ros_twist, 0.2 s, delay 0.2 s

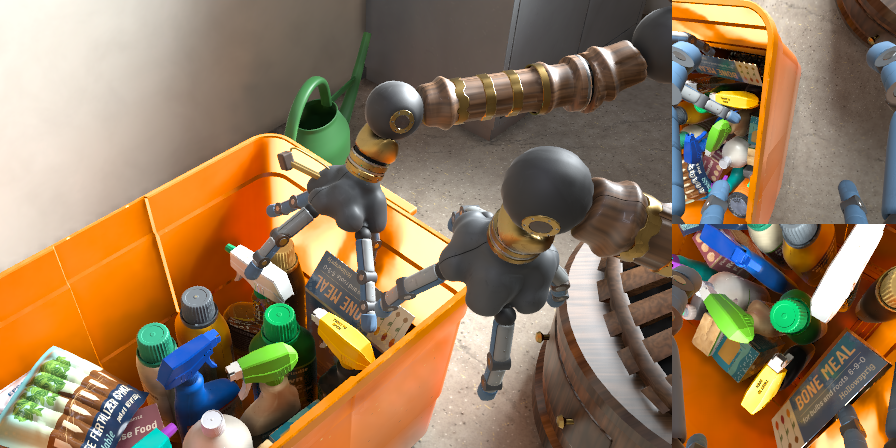R 684 -67 337, 42 25 -87, -75 -45 -49, 195, tips 0 -110 179, 143 0 160, 0 108 179, -146 0 157. L 480 121 472, 9 -35 -93, -99 -11 -5, 195, tips 0 110 179, 110 0 179, 0 -110 179, -110 0 179. Camera 649 754 1187, 0 -74 -68, -100 1 -1

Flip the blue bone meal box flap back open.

right_twist: {linear: {x: 0.063, y: 0.056, z: 0.031}, angular: {x: 0.03, y: -0.07, z: 0.00}}
right_gripper: {position: 0.195}
right_thumb: {thumb_x: 0.000, thumb_y: 0.000, thumb_z: 0.000}
right_index: {index_x: 0.000, index_y: 0.000, index_z: 0.000}
right_middle: {middle_x: 0.000, middle_y: 0.000, middle_z: 0.000}
right_ring: {ring_x: 0.000, ring_y: 0.000, ring_z: 0.000}
left_twist: {linear: {x: 0.000, y: 0.000, z: 0.000}, angular: {x: 0.00, y: 0.00, z: 0.00}}
left_gripper: {position: 0.195}
left_thumb: {thumb_x: 0.000, thumb_y: 0.000, thumb_z: 0.000}
left_index: {index_x: 0.000, index_y: 0.000, index_z: 0.000}
left_middle: {middle_x: 0.000, middle_y: 0.000, middle_z: 0.000}
left_ring: {ring_x: 0.000, ring_y: 0.000, ring_z: 0.000}
